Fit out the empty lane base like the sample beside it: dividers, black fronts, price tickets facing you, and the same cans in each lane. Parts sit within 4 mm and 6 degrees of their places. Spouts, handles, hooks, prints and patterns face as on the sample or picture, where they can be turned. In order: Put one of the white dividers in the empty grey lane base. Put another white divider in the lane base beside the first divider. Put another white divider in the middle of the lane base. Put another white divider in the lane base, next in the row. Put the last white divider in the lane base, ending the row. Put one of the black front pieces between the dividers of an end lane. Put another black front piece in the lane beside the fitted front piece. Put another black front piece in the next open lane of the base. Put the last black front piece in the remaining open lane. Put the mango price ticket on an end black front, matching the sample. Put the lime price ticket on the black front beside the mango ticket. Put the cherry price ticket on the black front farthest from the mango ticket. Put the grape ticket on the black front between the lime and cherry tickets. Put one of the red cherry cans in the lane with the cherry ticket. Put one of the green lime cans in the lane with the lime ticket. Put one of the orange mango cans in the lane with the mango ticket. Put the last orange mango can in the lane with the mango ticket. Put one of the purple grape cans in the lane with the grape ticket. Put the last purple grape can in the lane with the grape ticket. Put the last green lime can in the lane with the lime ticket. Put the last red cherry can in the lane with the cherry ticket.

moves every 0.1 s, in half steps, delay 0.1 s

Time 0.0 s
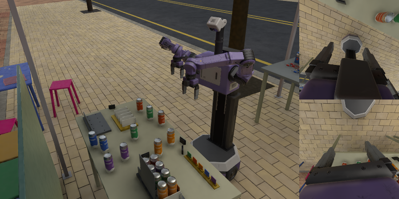C530 R545700693500600500561500421094e526654774 L556695598500600500439500579094e640632597

hold
R500494500 L500494500
R500480500e500482500 L500480500e500482500
R500462500e500464500 L500462500e500464500
R500448500e500448500 L500448500e500448500
R500448500e500446500 L502448499e500446500
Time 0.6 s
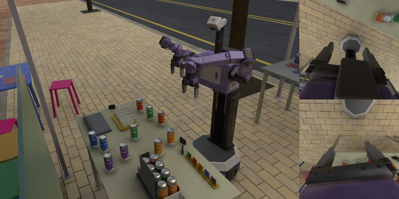C530 R544697693500600500561500421094e526651774 L556692598500600500439500579094e640630597

R500458500e500454500 L502458499e499454498
L500476500
hold
hold
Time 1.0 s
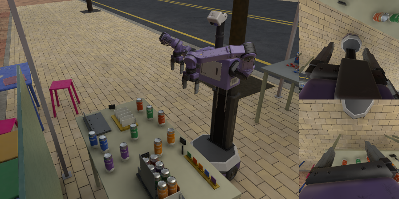C530 R545690693500600500561500421094e526643774 L556684598500600500439500579094e640622597

hold
hold
hold
B503500501
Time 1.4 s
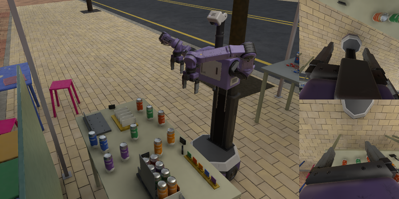C530 R544690693500600500561500421094e526643775 L556684598500600500439500579094e640622597

B510500503
B521500505
B533500508
B543500510
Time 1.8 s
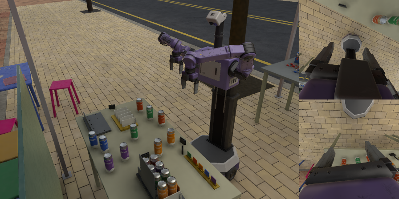C530 R541689690500600500562500422094e523643771 L553684595500600500438500578094e637622594

B552501513
B559501515
B564501515
B568501515
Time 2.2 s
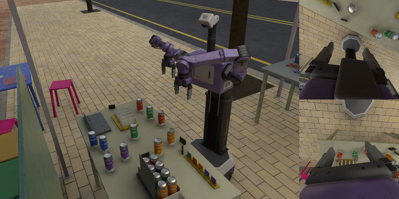C530 R524689671500600500565500424094e504643754 L540684577500600500435500576094e625622582

B570501517
B571501517
B570501516
B567501516
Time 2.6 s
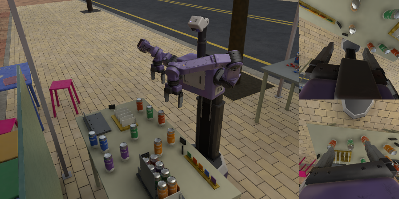C530 R502690648500600500568500427094e480643730 L523684554500600500431500573094e609622563

B561501515
B555501513
B547501511
B538500508
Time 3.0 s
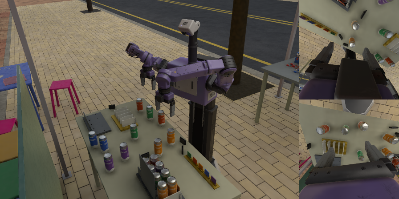C530 R485690626500600500572500430094e459643707 L510684534500600500428500570094e595622546

B527500505
B517500504
hold
hold
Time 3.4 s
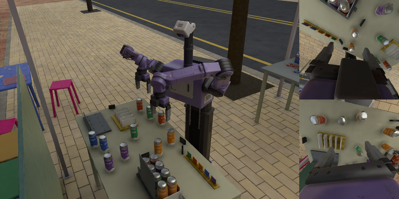C530 R478690617500600501573500431094e449643696 L504685525500600500427500569094e588622537

hold
hold
hold
R495506489500510500460
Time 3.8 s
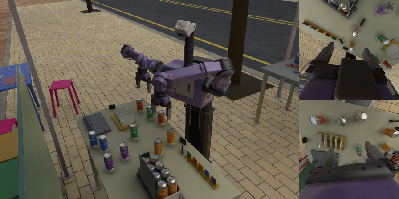C530 R479689618500600500573500431094e449643696 L505684526500600500427500569094e588622537

R495512478500522500460
R490524458500546500460
R483536439500566500460
R475546426500586500468
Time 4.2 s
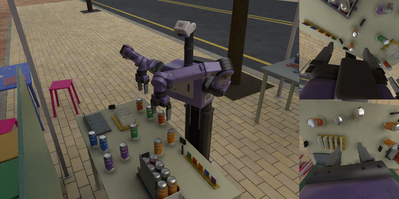C530 R478691615500600500564500424052e448642693 L505684526500600500427500569094e588622537

R471552423500598500500
R469554426500604500500
R468556435498606501500
R468556444498608501500
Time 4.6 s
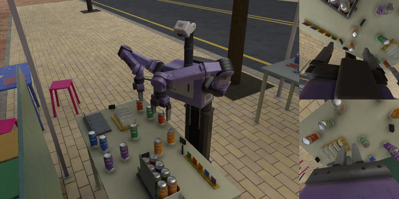C530 R473701601500600501509501400020e446640681 L505684525500600500427500569094e588622537

R468556453498608501500
R466556463498608501500
R465556472498608501500
R463556482498608501500
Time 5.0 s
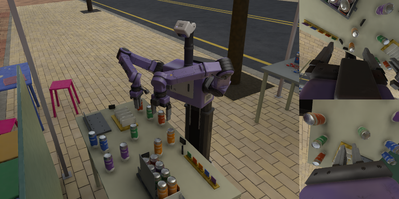C530 R468710593500600501449501414020e444642673 L505684526500600500427500569094e588622537

R464556492498606501500
R461554502498606501500
R461554511500606500500
R461554520500608500500
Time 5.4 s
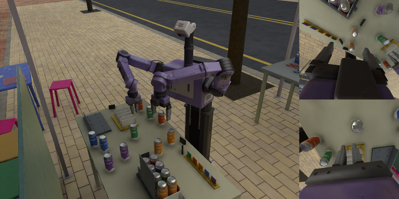C530 R462718592500600500412500453020e442647672 L505684526500600500427500569094e588622537

R460554529500608500500
R461556540500608500500
R461556549500606500500
R459556558501606502500
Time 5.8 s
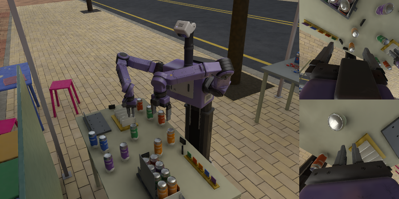C530 R455729597501600500402501522020e440652676 L505684526500600500427500569094e588622537

R457554566501606502500e499548571
R460552571501600502500
R464546569500592500500
R472536559500570500500
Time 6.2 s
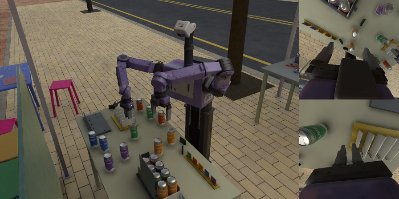C530 R448738608500600500432500573020e440660687 L505684526500600500427500569094e588622537

R480526542500548500500
R491514524503526501500
R496506511
hold
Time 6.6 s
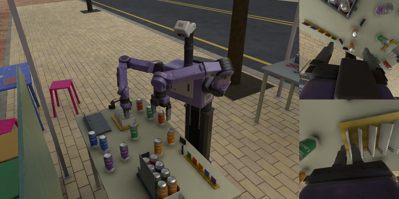C530 R444742615500600500454500589020e442665696 L505684526500600500427500569094e588622537

R500500500500500500500
hold
hold
R501508497
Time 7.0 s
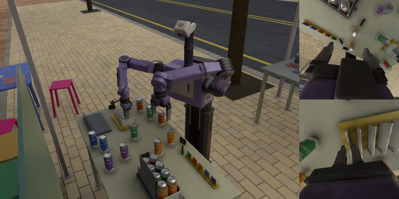C530 R444742615500600500456500590020e442665696 L505684526500600500427500569094e588622537

R503522497
R503544497
R502562499
R502570499498500501500
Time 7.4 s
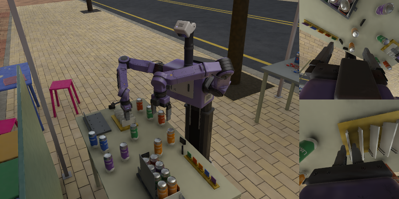C530 R445746615500600500456500590020e441666695 L505684526500600500427500569094e588622537

R500566500
R500544500
R500522500
hold
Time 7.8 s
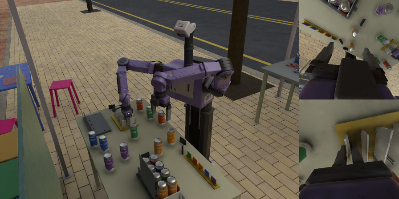C530 R445757615500600500456500590020e440668692 L505684526500600500427500569094e588622537

R500500500500500500480
hold
hold
hold
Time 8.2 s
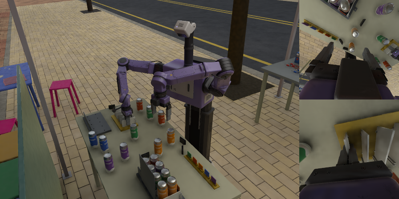C530 R445757615500600500456500590007e440668692 L505684526500600500427500569094e588622537

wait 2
R500484500
R500466500
R497438499
R493420499
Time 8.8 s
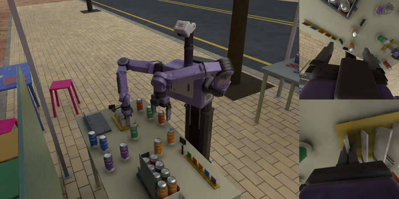C530 R444755615500600500456500590007e440668692 L505684526500600500427500569094e588622537

R472424491
R443444482
R404470469
R371488458
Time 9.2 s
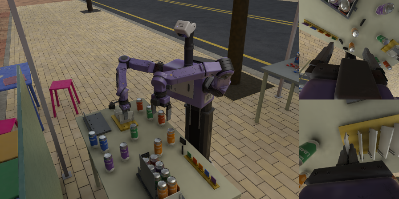C530 R442744614500600500456500590007e441665694 L505684526500600500427500569094e588622537

R348498451
R338500449
R343500451
R357500456
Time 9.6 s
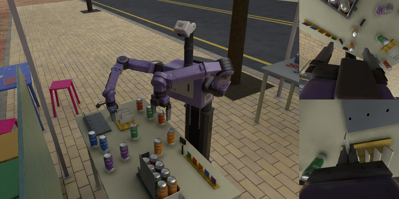C530 R417742606501600500456500590007e439662683 L505684526500600500427500569094e588622537

R389500465
R423502476
R457508487
R480514496
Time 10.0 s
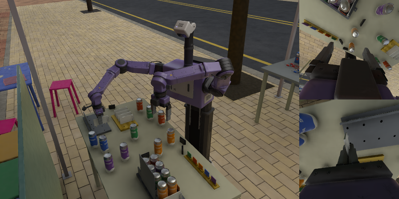C530 R397742600501600500456500590007e437663669 L505684526500600500427500569094e588622537

hold
R500508500
hold
hold
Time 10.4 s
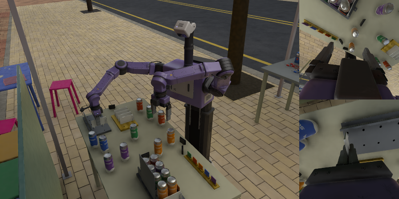C530 R394743599500600500456500590007e437664667 L505684526500600500427500569094e588622537

hold
R502504499
R503512501
R502528499
R502544499
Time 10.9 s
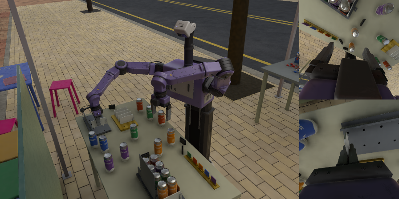C530 R395744599500600500456500590007e437665667 L505684526500600500427500569094e588622537

R500550500
R500548500
R500538500
R500530500
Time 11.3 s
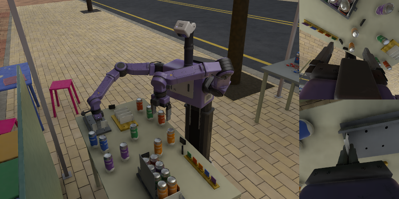C530 R395752599500600500456500590007e437668666 L505684526500600500427500569094e588622537

R500526500
R500524500
R500528500
R500532500
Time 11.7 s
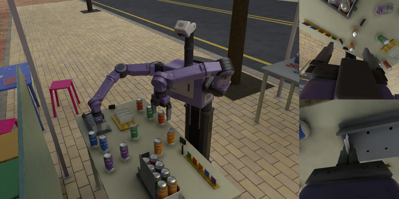C530 R395756599500600500456500590007e437670665 L505684526500600500427500569094e588622537

R500532500
R500534500
R500536500
hold
